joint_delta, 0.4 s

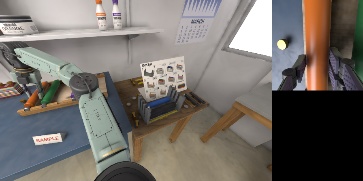R joints -9 106 -82 47 -74 93 56, 769 432 1006, -2 28 -96, 7 -96 -28, 37. Torso joints 615. Base. Head -15 39. Camera 238 -23 1356, 74 -21 -64, -27 -96 0

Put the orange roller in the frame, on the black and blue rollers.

R496505501492501505497463 B500500500
